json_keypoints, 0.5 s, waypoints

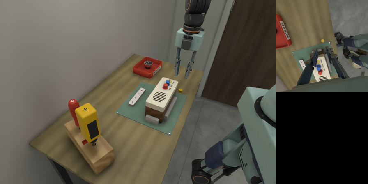R 277 -302 121, 0 1 -100, -96 27 1, 33. Camera 345 359 525, 15 -76 -64, -98 -21 2
{"arm": {"points": [277.2, -303.1, 241.5, 302.3, -309.1, 121.3, 251.1, -294.9, 121.7]}}

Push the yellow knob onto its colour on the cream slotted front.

{"arm": {"points": [262.9, -319.0, 166.8, 287.8, -325.7, 46.6, 236.6, -311.5, 47.0]}}
